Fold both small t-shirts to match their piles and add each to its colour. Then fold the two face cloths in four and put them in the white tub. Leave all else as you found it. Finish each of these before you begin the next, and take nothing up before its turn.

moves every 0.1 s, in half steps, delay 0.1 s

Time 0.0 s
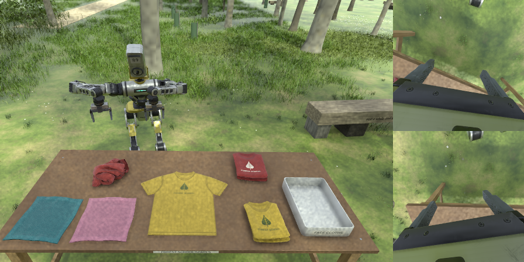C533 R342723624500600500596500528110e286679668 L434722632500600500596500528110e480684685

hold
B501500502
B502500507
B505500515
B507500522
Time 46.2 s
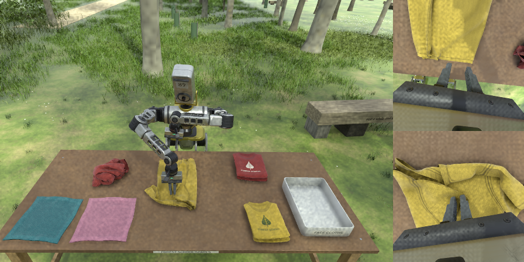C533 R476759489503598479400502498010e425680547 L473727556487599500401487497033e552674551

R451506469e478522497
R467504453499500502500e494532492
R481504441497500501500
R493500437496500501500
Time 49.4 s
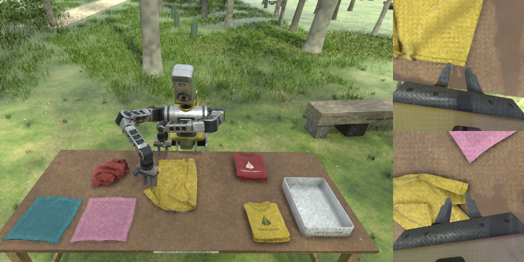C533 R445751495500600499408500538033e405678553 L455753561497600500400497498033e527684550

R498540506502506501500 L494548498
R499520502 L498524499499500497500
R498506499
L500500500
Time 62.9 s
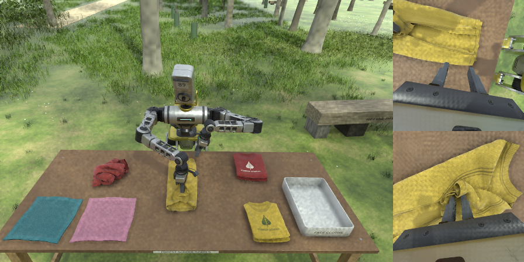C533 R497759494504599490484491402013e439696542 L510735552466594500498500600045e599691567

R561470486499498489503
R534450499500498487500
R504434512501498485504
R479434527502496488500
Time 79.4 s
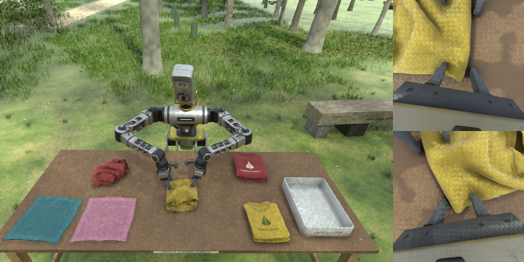C533 R475761507529595492494494400047e399701552 L506760512471595492503509600047e583702554

R501508498502500501490 L501504496500500500492
R501508498504500501490 L501504496
R501508498504500499494 L499504496503500499490
L499506496503500499490
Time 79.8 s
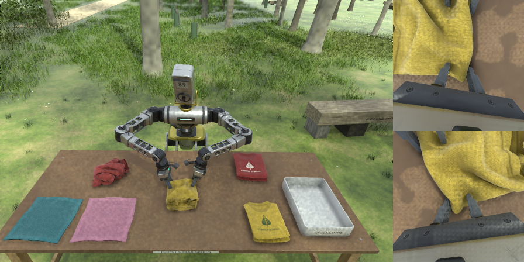C533 R475761506530595493494494400032e400701552 L506760511471596493503509600030e583702554

R501510498502498501492 L499508496503502499494
R499510497 L499508496
R499510497502500501493 L499508496500500500492
R499510496 L499508496
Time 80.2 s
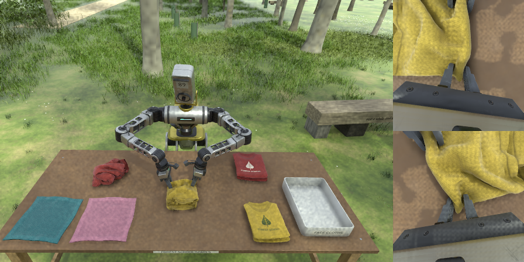C533 R475760506530595492494494400018e400701551 L506760510471595492504509600017e582702553

R499510496502500501491 L499508496502500501491
R500510494502500501491 L499510491503500499491
R499510491502500501494 L499510491503500499495
R500512494502500501494 L500508494501500498495
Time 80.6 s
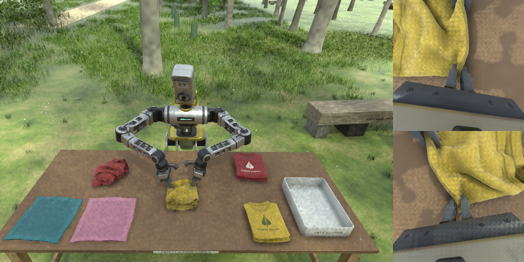C533 R475760505530595493494494400008e401702551 L506760509471596493504509600007e581702553

hold
L501510496
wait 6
R499494497 L501494496
R497478495 L502476492502500501500
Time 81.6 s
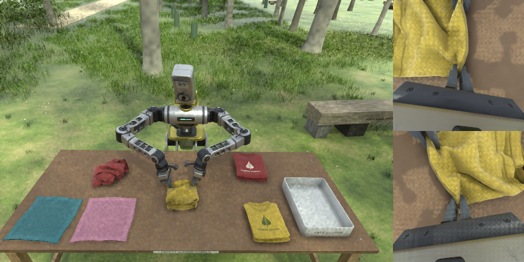C533 R475760504530595493494494400008e401701551 L506760509472596493504509600007e581702553

R499454491502500501500 L502454488501498503500
R501436490501498503500 L501438485
R502430488 L501432484
R501432485500498500500 L502432480500498500500
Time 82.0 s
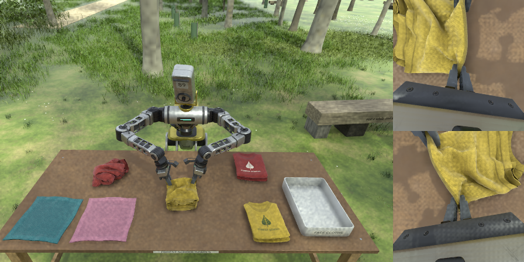C533 R475750502529596494495495400008e403696550 L506750506471595493503508600007e580697553

R500434481498498499500 L504432476
R504434476 L502436473498496499500
R505438472496498501500 L502438467497496501500
R504440470494498500500 L504440463496496501500
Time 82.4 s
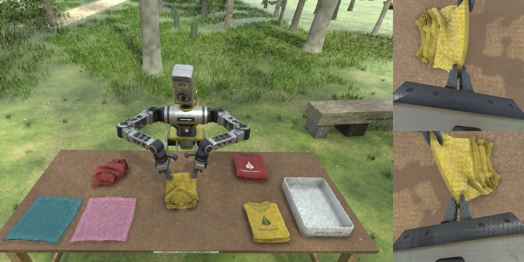C533 R475736498529596494497494400008e406691549 L507736501471595492501509600007e577691552

R501440471492498499500 L503438465494496500500
R502436475492498499500 L503436472494496500500
R503432484491498501500 L504434482494496500500
R502432492489500501500 L503432490492496499500
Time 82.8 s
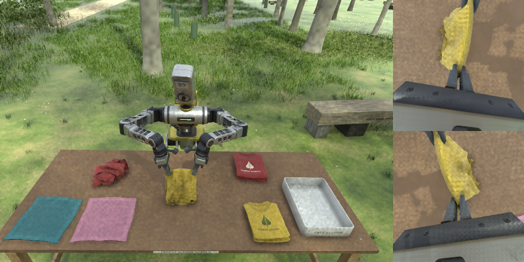C533 R476723492529595489498489401008e411685549 L507722494471595487498513599007e573685552

R502430501487500500500 L501430496490496499500
R501430504487500500500 L501430498489496501500
R501430504489500501500e502462513 L502430501489496501500
R503432505490500499500e504462514 L502430501489496501500
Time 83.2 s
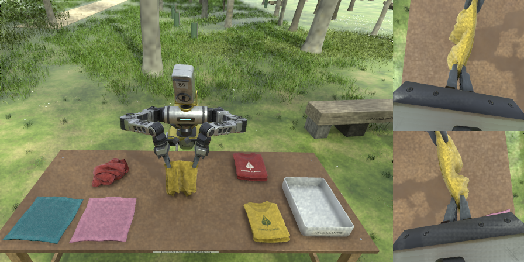C533 R476708492529594481499480402008e411677551 L508707494471594480495519598007e572678553

R500432513490500499500 L502432507490498499500
R500434519492502499500 L501434515492500499500e499464516
R499436527494502500500 L500438525492500499500e506464519
R501442534494500500500 L501442534494498500500
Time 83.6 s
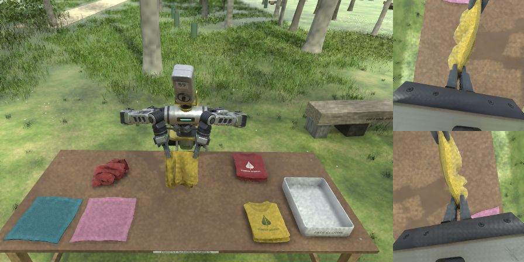C533 R476691496529592474498474404008e411670555 L508691497472592473494527596007e572671557

R501448542494500500500 L501448542496498501500
R500452544 L500452546496500501500
R501462536497500501500 L500462538
R500476525498500499500 L499474527498500499500
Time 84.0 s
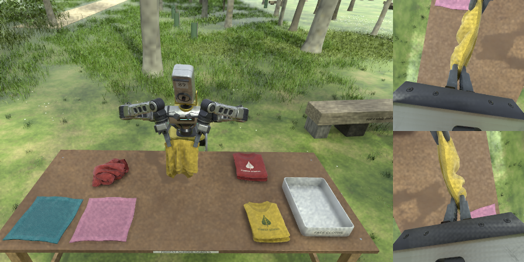C533 R476681505529591471498471404008e409665558 L508681506472591470494530595007e574666560

R500490513 L500490513
R499496504
L500500500
hold
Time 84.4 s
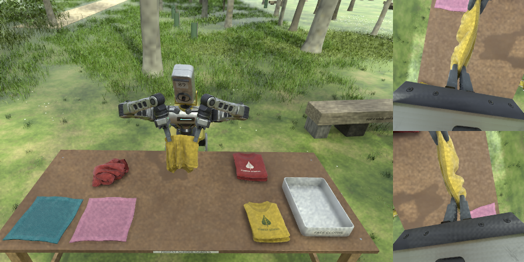C533 R476680507529591471498470404008e409665559 L508680507472591470494530595007e575665561

hold
hold
hold
hold
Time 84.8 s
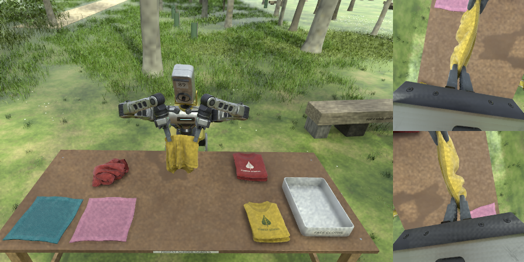C533 R476680507529591471498470404008e409665559 L508680508472591470494530595007e575665561

B499500498
B497500493
B494500485
B491500476
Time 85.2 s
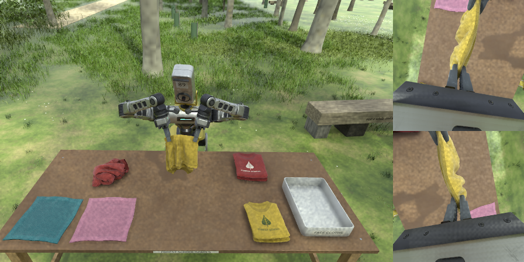C533 R475680508529591471496471405008e407665562 L507680508471591470495530595007e573665561

R497500501 B488500468
B486501461
L497500501 B483501454
B481501447
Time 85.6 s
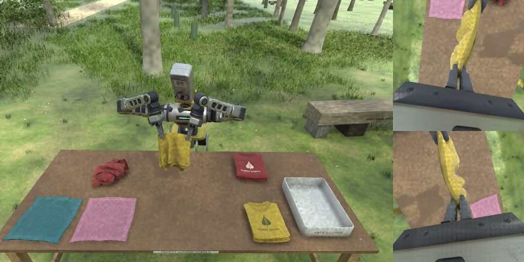C533 R460680517525591468485471406008e400665578 L492680513468591474506530595007e565665558

B479501440
R497500501499502502500 B477501435
L500498500 B474502430
B473502426
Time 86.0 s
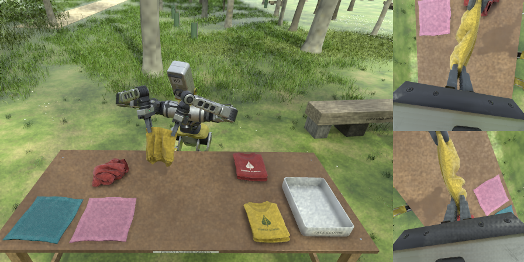C533 R440680535518591463467470410008e392665606 L470680525464591480524530592007e550665555

B472502422
L498500499 B471502419
B470502417
B469502415
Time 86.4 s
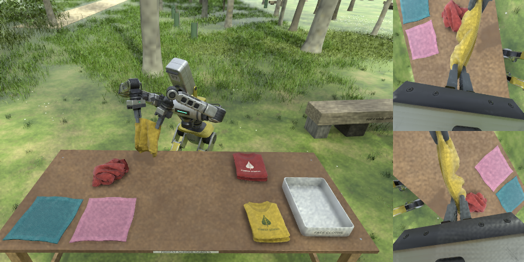C533 R422680558510591460449470419008e390665642 L449680543460591488543530585007e532665556

B469503415
B469503415
B470503417
B471502418
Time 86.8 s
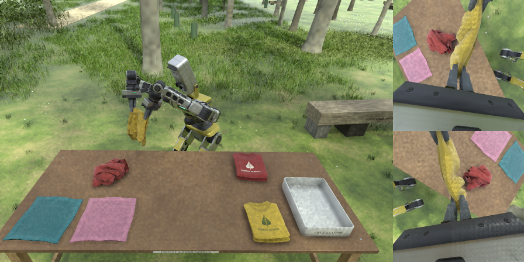C533 R406680595498591459429470436007e398665680 L428680572459591499565530570007e513665561

B472502421
B473502425
B474502429
L503500499 B476501433
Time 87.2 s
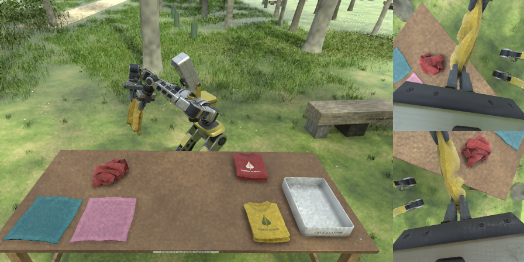C533 R402680627489591461416470454007e413665711 L418680600459591509579530554007e498665569

B478501439
B481501446
B483501452
R501500498 B485500459
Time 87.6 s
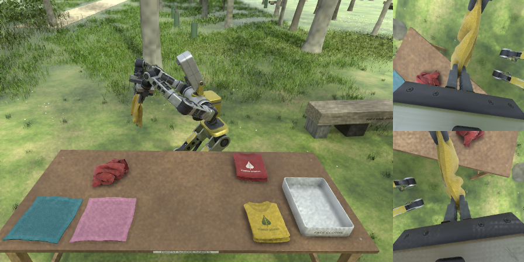C533 R403680650483591463410470469007e427665732 L415680621461591515587530540007e488665578

L501500498 B488500466
B491500474
R499500497 B494500483
R499500496 L499500497 B496500491
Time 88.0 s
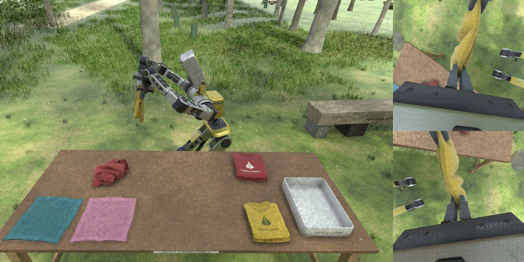C533 R405680662480591465408470476007e436665741 L414680631463591518590530533007e484665582

B496500497
L501500498 B490500500
R499500502498500499500 B479500501
R503498503 L504498501 B466500500
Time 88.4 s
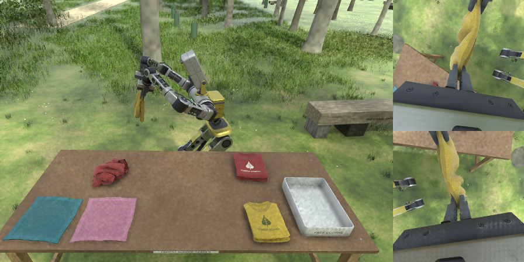C533 R407680662480591465407470476007e440665742 L416680632463591519590530532007e488665584

B455500499
B447500499
B440500500
B435500500
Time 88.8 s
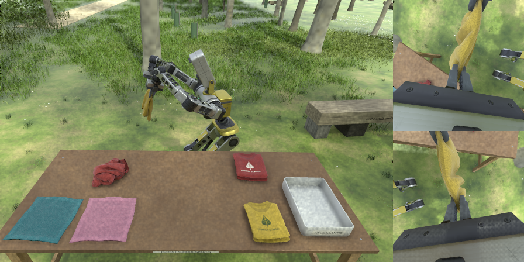C533 R426680669480591464407470476007e461665749 L435680638463591519590530532007e508665590

B433500500
B433500500
B435500500
B438500499
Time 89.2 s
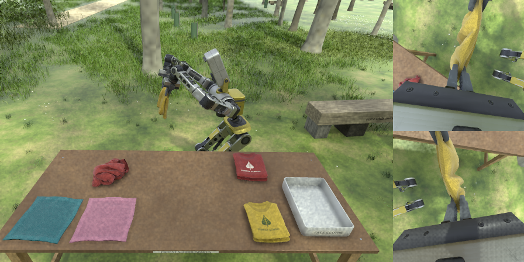C533 R453680677480591464408470476007e488665758 L463680647463591519590530532007e536665598

B444500499
R498500499 B452500500
B461500500
B472500500
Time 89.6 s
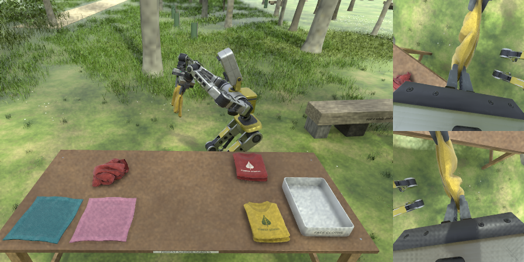C533 R475680684480591464408470477007e509665764 L485680654463591519590530532007e556665605

B483500500
B494500501
B500500505
B502500512
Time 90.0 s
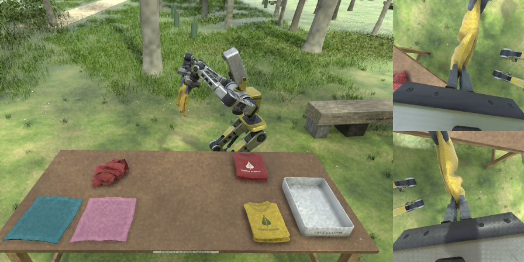C533 R481680686480591464408470476007e513665765 L491680655463591519590530532007e561665606

B502500521
B502500530
R501500498 L501500498 B503500537
B503501544
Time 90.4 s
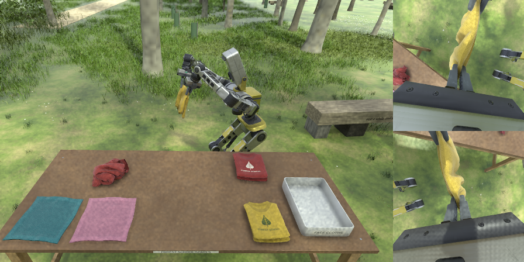C533 R482680675483591463410470469007e507665757 L494680645461591515587530540007e568665602

R501500498 B504501551
B504500558
L501500498 B505500563
R500500500 B506500568
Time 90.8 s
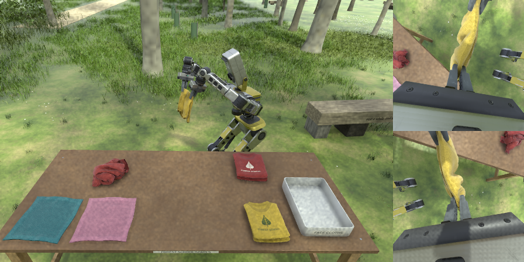C533 R486680657488591461415470456007e498665739 L502680630460591510580530552007e584665597

B506501573
L500500500500498500500 B506501577
B506500580
R502498501500498500500 B507500583
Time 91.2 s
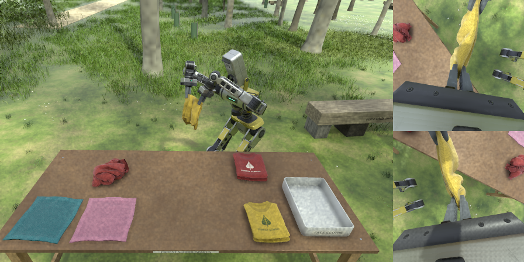C533 R499680628498591459428470437007e491665713 L522680605458591499564530570007e606665594

R500500500 L500500500 B507500584
L503500499 B507501585
B507501585
B507501584
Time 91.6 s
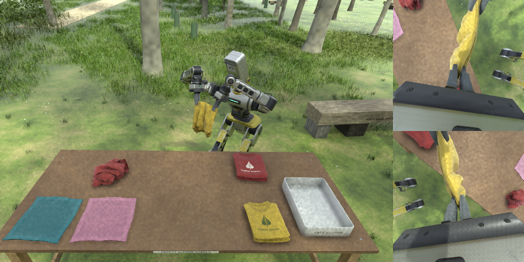C533 R516680606508591460445470422007e490665683 L543680588460591490548530583007e632665596

B506500582
B506500579
B506500576
B506501573
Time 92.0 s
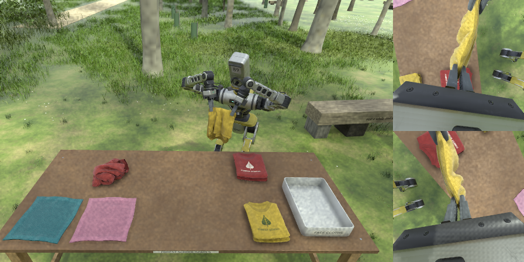C533 R540680586517591463465470411007e495665656 L570680576463591481526530592007e654665605

B506501568
B505500562
L498500499 B505500556
R497498501 B504500550
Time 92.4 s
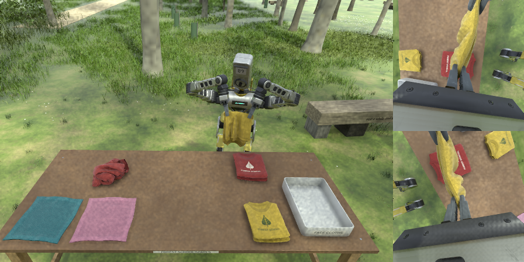C533 R562680575524591467483470406007e505665635 L594680571468591474508530595007e670665615

B503500543
B503500536
L497498501 B502500528
B502500520
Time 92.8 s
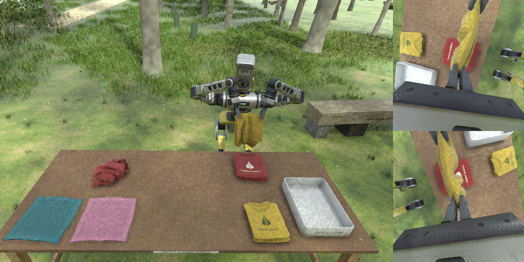C533 R578680570528591470495470405007e512665624 L610680570471591470496530595007e678665622

R497500501 B501500512
L498500499 B502500505
B509500500
B522500499
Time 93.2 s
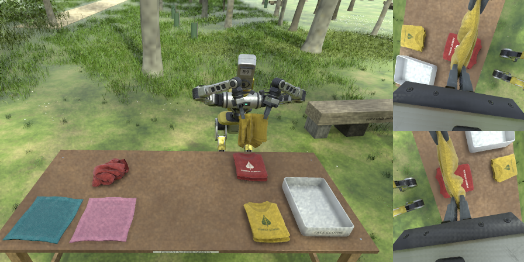C533 R580680569529591471497470405007e513665621 L612680570472591469494530595007e679665622

B536500500
B548500500
B557500500
B562500500
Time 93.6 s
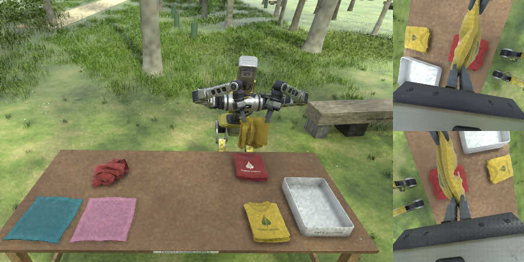C533 R581680553529591471497470405007e513665602 L612680554472591469494530595007e679665604

B563500500
B561500500
B556500500
B548500500
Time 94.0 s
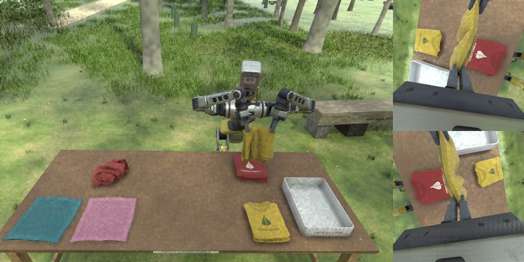C533 R581680526529591471497470405007e514665576 L613680527472591469494530595007e680665578

B537500500
B523500500
B509500500
hold
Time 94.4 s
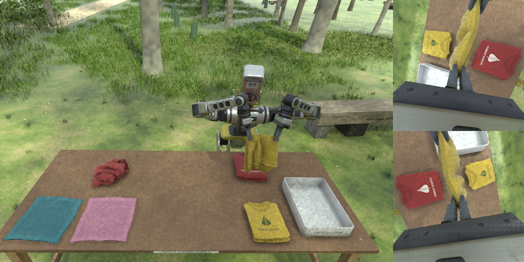C533 R581680512529591471497471404007e514665565 L613680512472591470494530595007e680665566

hold
hold
hold
hold
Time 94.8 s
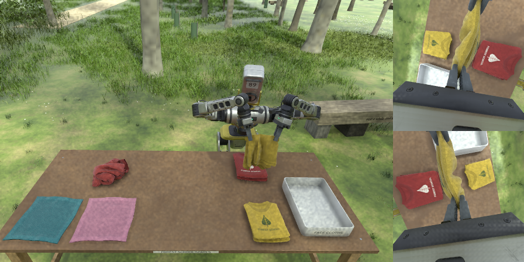C533 R581680513529591471497470405007e514665565 L613680513472591469494530595007e680665567

hold
L500500500
hold
R500506500 L500506500
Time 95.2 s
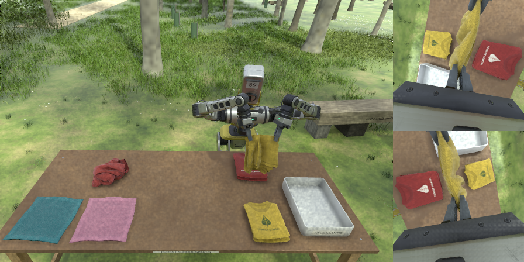C533 R581680513529591471497470405007e514665565 L613680513472591469494530595007e680665567

R500520500 L500520500502500501500
R501536498502498501500 L503536499
R501550496504498499500 L503550497504500499500
R500556494506498500500 L502558494506500500500
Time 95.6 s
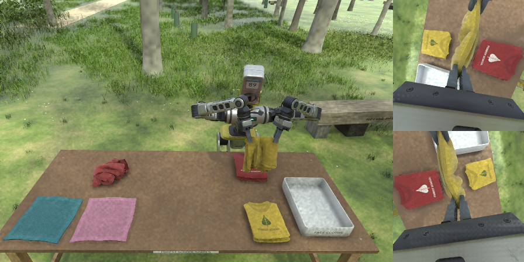C533 R582685512529591472498471404007e512668564 L613685513472591470494529595007e682668566

R498560493506498500500 L501560492508500501500
R501560490506498500500 L501560490508500501500
R500560487508500501500 L502560488506500500500
R500556481508498501500 L502558482506502500500
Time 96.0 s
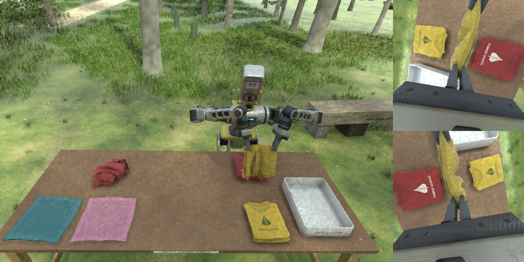C533 R582698511530593477499476403007e510674562 L614698511472593476494524597007e684675563

R500554475508498501500 L500554475508502501500
R502552469508498501500 L500550468508500501500
R503548465508498501500 L500548466508500501500
R502546463508498501500 L501546465508500501500
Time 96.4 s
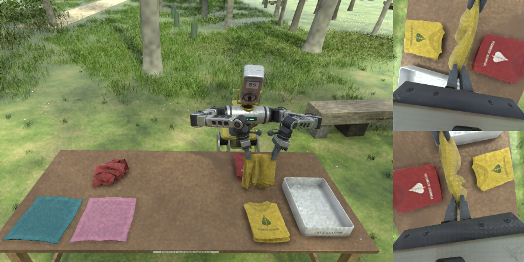C533 R582710505529594483500482402007e513680558 L614709506471594481495518598007e681680560

R500544462508498501500 L502546463510502501500
R501540465508498501500 L501540465510502501500
R501528473506500500500 L501530471506500500500
R501518484504500499500 L502516482503500499500
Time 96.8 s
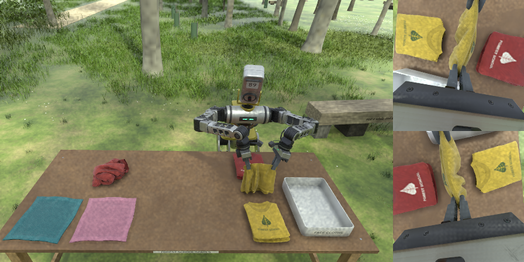C533 R582719497529595490501489401007e519684555 L614719497471595488496511599007e676685556

R500506494
hold
hold
L500500500
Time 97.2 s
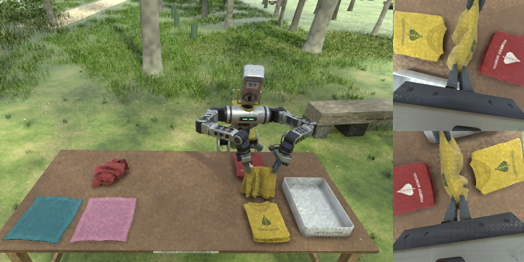C533 R582720496530595490501490401007e519685554 L614720497471595489497511599007e675685556

hold
L500500500
L500500500502500501500
B502500500
